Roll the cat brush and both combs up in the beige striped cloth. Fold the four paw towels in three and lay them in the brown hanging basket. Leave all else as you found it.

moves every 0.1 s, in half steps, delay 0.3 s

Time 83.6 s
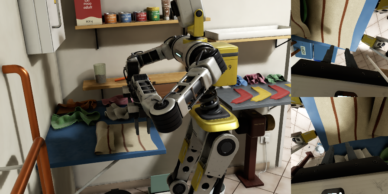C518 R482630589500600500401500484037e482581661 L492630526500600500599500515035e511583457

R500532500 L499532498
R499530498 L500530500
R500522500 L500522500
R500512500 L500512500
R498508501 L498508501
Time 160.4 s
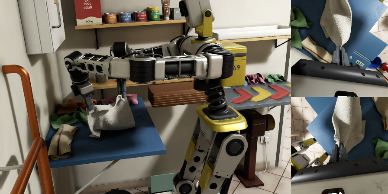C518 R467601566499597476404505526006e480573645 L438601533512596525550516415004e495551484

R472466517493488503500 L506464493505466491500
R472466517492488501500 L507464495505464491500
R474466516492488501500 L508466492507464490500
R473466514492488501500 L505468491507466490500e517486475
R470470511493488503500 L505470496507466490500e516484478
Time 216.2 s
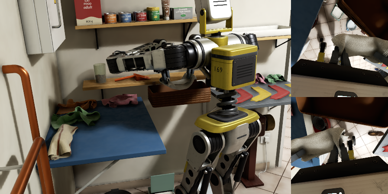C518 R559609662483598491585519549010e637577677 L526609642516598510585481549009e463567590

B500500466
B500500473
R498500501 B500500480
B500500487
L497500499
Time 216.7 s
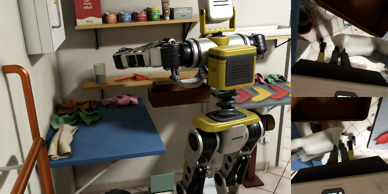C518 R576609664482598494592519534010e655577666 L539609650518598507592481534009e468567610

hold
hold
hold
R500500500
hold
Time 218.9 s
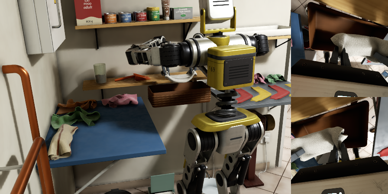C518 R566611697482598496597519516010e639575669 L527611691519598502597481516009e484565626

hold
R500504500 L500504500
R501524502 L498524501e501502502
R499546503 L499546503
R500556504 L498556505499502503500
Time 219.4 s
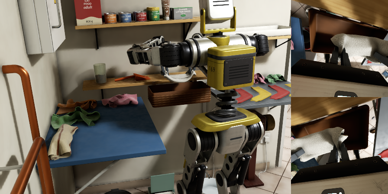C518 R565611698482598497597519515010e638575669 L526611692519598503597481515009e485565626

R498558505 L498558505
R500558504 L500558504501500502500
R500558504501502497500e498516495 L497558503
R498556505 L497558503501500502500
R500554504 L497554503
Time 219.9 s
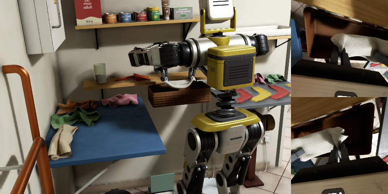C518 R565623699481598497597519515010e638579668 L526623693518598502597482515009e486569626

R501542502499500498500 L499542503
R500530500 L501528502501502502500
R500522500 L500524500
R500522500501502497500 L499522498499500503500
R500522500 L499522498499500503500
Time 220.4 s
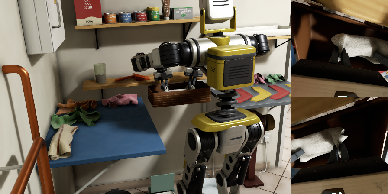C518 R564637700483598497597517515010e637584666 L526637694518598503597482515009e489576626

R500522500 L498520501
L500514500501502502500
R503504501 L500504500
hold
R500500500
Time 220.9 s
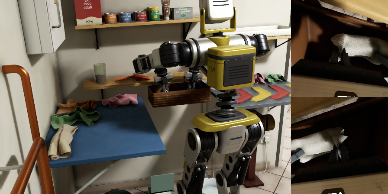C518 R564643700484599497598516515010e635587665 L526643694516599502597484515009e491579626

hold
hold
hold
R500510500501500497500 L498510501
R500520500 L498522501499500503500
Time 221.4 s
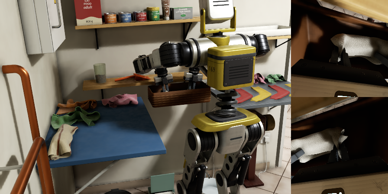C518 R564644700484599497598516515010e635587665 L526644694516599502598484515009e491579626

R502526499 L500528500500500504500
R503524501501502497500 L502524499
R502516499 L499514498
hold
hold
R501500502 L500500500
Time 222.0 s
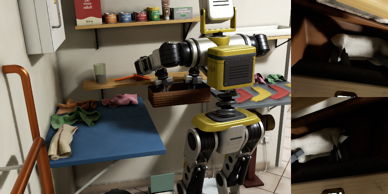C518 R564649700486599498598515515010e634589664 L526649694514599502598486515009e493581627

hold
R500500500499500498510 L500500500499502503510
R503498501 L497500499499500503503
R505496502501500497505 L496498500499500503507
R507496501500500496505 L493496499500500504500
R507496501500500496512 L493494499500500504512
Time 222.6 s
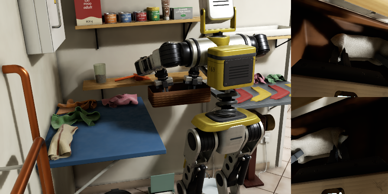C518 R565649700486599498598514515021e634589664 L526649694514599502598486515018e493581627

R507496501500500496500 L491494500500500504500
R509496500500500496523 L491496500500500504513
R509496500500500496500 L493496499500500504500
R509496500502500495500 L493496499498500505500
L493498499
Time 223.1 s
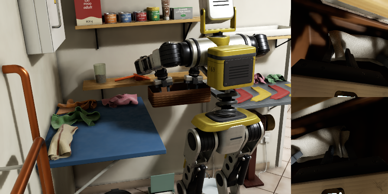C518 R566648701490599498598510515038e634588665 L524648694510599502598490515037e493580627

R503498501
hold
hold
L500498500500500500508
R502498499 L500496500e496490502
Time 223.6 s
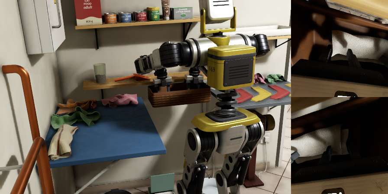C518 R568648701493600499599507515050e634587665 L522648694507600501599493515050e493580627

R504494500499500498503 L497492499501500502508
R504490500 L496490500
R503490501 L496490500499500503508
R503490501501500497500 L496492500
R504486500 L497488499
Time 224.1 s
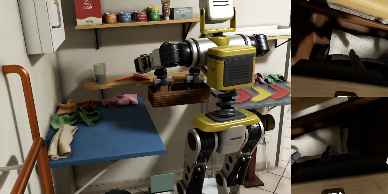C518 R569647701493600499599507515053e635587665 L522647694506600501599494515066e492578627

R502466499 L497466499
R501444497500500500503e509472509 L499442498
R500434496 L500432496
R500434496 L502432495
R501434497 L500434496
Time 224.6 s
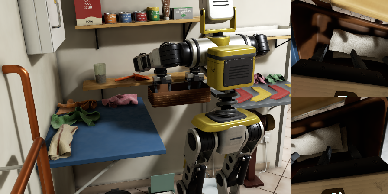C518 R569642701495600499599505515053e635585666 L521642694505600501599495515074e491576627

R502432495500500500496 L500432496500500500487
R509432481 L497432479
R517430469498500501492 L494432466500500500475
R521432462 L493432459
R517436464e524464505 L494436461e468468481
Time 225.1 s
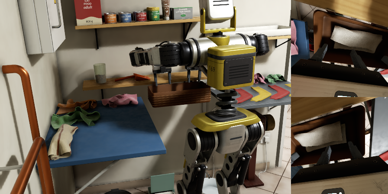C518 R570624700495600500599505515056e637578668 L521624692505600501599495515073e487568627

R510460478e515470504 L496460476
L498488490
R500502500
hold
hold
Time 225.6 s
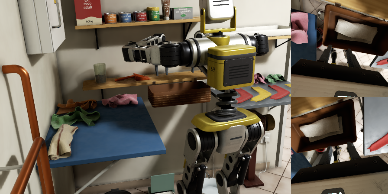C518 R574607692494600500599506515048e643570669 L519607683505600502599495515048e478561622

hold
R504500494500484500500 L488502499497516499500
R509500490500468500500 L478502494497532497500
R510500487502462499500 L473502492496538495500
R510500487500462500500 L473502492496538495500
R510500487500462500500 L471502493494538496500
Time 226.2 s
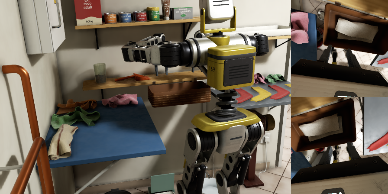C518 R574608691494600499598506519048e643570669 L519608683505600500599495511048e478561622

R510500487500462500500 L471504493495538498500
R510500487500462500500 L473504492497538497500
R510500487500464500500 L473502492496538495500
R510500489500464500500 L471502493494538496500
R510500489500462500500 L471502493495538498500
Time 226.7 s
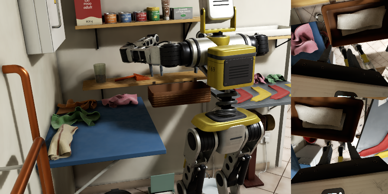C518 R577608688495600497585505552048e646570669 L511608681508599493597491476048e476562620

R511500486500462500500 L471502493497538497500
R511500486500464500500 L471502493497538497500
R510500487499464498500 L471502493497538497500
R510500487499462498500e511480500 L471502493497538497500e496494500
R510500487500462500500e515472500 L471504493494538496500e497490499
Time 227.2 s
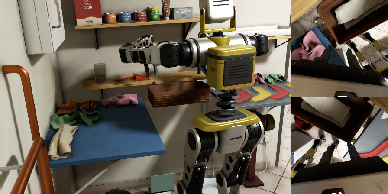C518 R580608684496600496561505579048e649570668 L503609679508599486582486444048e474562619

R510500487500464500500e513484499 L473504492494538496500
R509500490500464500500e510494498 L477510497497536497500
R508500492501462502500 L478516501497536497500
R508500494501462502500 L480520500497536497500
R508500494500462500500 L480520500497536497500
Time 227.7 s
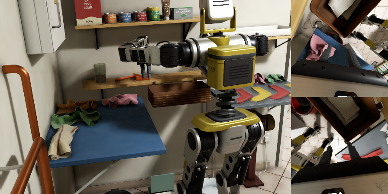C518 R582608681499600495531505595048e652567668 L495610677505598479556480420048e474560619

R508500492500462500500 L480520500497536497500
R508500492501462502500 L481520502494536496500
R508500494501462502500 L481518502495534498500
R508500494500462500500 L481518502497534497500
R508500492502462499500 L480520500497536497500
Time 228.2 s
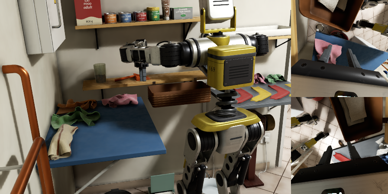C518 R584608679500600495495505600048e654566667 L490615677500597475526476406048e475562620

R508500492503464501500 L479520503497536497500
R510500493501464502500 L481520502497536497500
R508500494500462500500 L481520502496536495500
R508500492500462500500 L481520502496536495500
R506500493500464500500 L481518502497532497500
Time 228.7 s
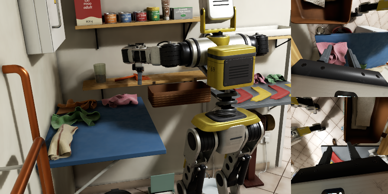C518 R587608677500600497461503592048e656566666 L484620678494596472494472404048e478564622

R505500496500478500500 L487510501497520499500
hold
hold
hold
L498514501500502500500
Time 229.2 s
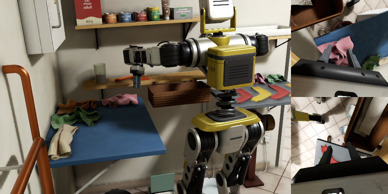C518 R588608675501600497434503575048e658566666 L480625678489595471466469411048e479565622

L494530501500502500497
L492538501500502500500
L490538502
L491536504500504500500
L492536501
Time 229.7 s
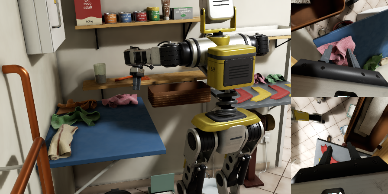C518 R589608675501600497434503575048e658566665 L479629678489595471465469412045e480567623

L496526500
L497518497
L498514496503502501500
L498512495501502502493
L498506495500500500500
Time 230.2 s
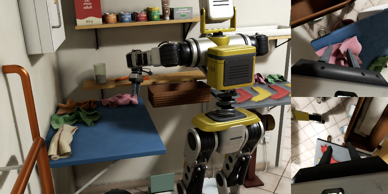C518 R588608675501600497434503575048e658566666 L477638678488595471463469413045e482571623

L498500495500500500494
L498498495
L497496493500500500493e489490496
L498496495
L498496495500498500493
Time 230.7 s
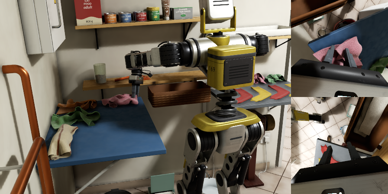C518 R588608675501600497434503575048e658566666 L477639677487595472462469413031e481572622

L497498493500500500494
L497498493500500500493
L498498495500500500494
L498498495500500500495
L497498493500500500488
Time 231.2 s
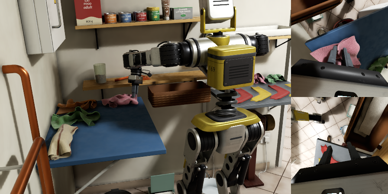C518 R588608675501600497434503575048e658566666 L476638675487595472462469413014e478571621

L497498493
L498500495
hold
hold
hold
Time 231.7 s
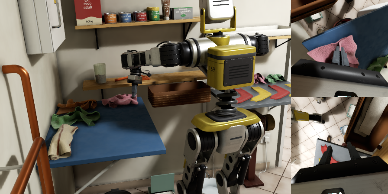C518 R588608675501600497434503575048e658566666 L475638674487595472462469413003e476570619

L502478490504486500500
L502454479512472501500
L500444476514466502500
L501448473512466503500
L503460468512468503500
L505474461514468502500
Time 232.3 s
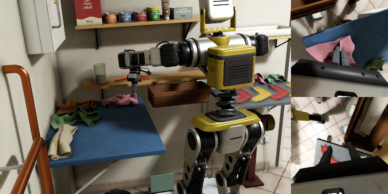C518 R589608675501600497434503575048e658566666 L475633671489596475471473408003e471568615

L506480458513466501500
L504482459512466501500
L504482459512468503500
L503484457512468503500
L503492453512466503500e474492441
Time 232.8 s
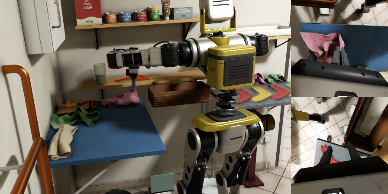C518 R588608675501600497434503575048e658566665 L476623662493599485502485401003e460565601

L503504448512466503500e476494436
L503508446512466503500e480494439
Re504494500 L503508446513466501500
L503508446513468501500
L503508446512468503500
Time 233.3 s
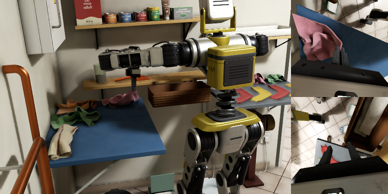C518 R588607675501600497434503575048e658566665 L477621648493600496535499406003e452563582

L499510448510474502500
L496512451507480501500
L494514452507484501500
L494516452505484502500
L492514453505482502500
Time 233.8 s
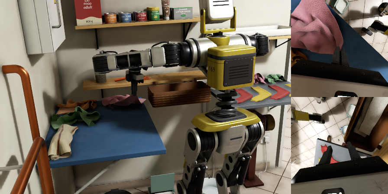C518 R589608675501600497434503575048e658565666 L477623635491599505557509419003e449562569

L492514453507482501500
L494514452507484501500
L496514456505486502500
L497508473503490501500
hold
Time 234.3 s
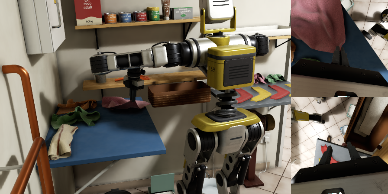C518 R589608675501600497434503575048e658565666 L476627622488599509569515430003e449560554

hold
L500500500
hold
hold
hold
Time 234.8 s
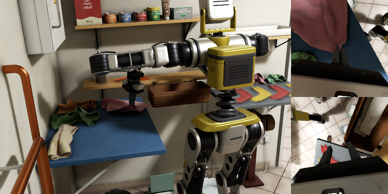C518 R589608675501600497434503575048e658565666 L475629616487599511574517435003e450559547

hold
L499500503 B500500502
R498500501 B500500503
R496500500500498500500 L501500502 B500500504
R496500500 L502500504502502499500 B500500505
L502500505 B500500506
R498500501 L503500507500502500500 B500500507
R496500502 L504500509 B500500508
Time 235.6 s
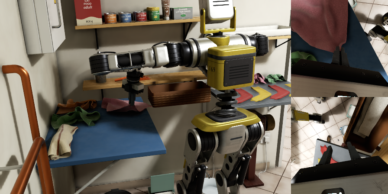C518 R587608675501600497433503574048e657565666 L475629616487599511574517436003e451559547

R496500500500498500500 L505500511500502500500 B500500509
R496500500 L506500513500502500500 B500500510
R496500500 L506500513500504500500 B500500511
L506500515500504500500 B500500512
R496500500 L507500516500504500500 B500500513
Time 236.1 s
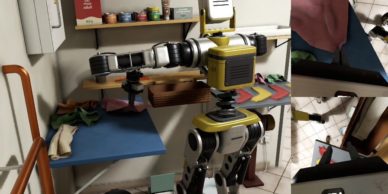C518 R582608675501600497430503571048e652565669 L474629615487599511575517436003e451560545

R496500500500498500500 L507500516500504500500 B500500514
L508500518500504500500 B500500515
R497500499 L509500520500504500500 B500500516
R496500500 L510500522500506500500 B500500517
L510500524501506502500 B500500518
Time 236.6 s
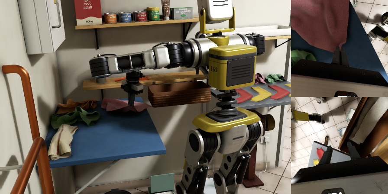C518 R577608675501600497426503567048e647566672 L474629614487599511575517436003e451561544

R498500501501498502500 L511500526501506502500 B500500518
R498500501 L511500526500508500500 B500500519
R497500499500500500500 L511500526500508500500 B500500520
L512500527502506499500 B500500521
R497500499 L513500529502506499500 B500500521
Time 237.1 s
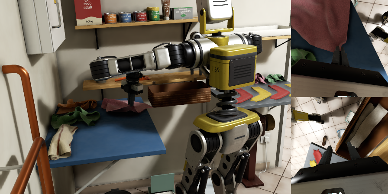C518 R569608675501600497421502562048e640566677 L474629613486598511576518437003e452563543

L514500531500508500500 B500500521
R498500501500498500500 L514500531500510500500 B500500522
R498500501 L514500531500508500500 B500500523
R497500499 L514500531500508500500 B500500523
R497500499 L515500533500508500500 B500500524
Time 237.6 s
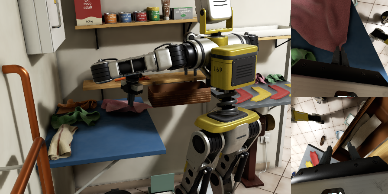C518 R560608673501600497417503555048e631566681 L473629613486598511576518437003e453566541

L515500535500510500500 B500500524
L515500535500510500500e497500538 B500500524
L515498535500508500500 B500500524
L514498537500508500500 B500500525
R497500499 L516500537500510500500 B500500525
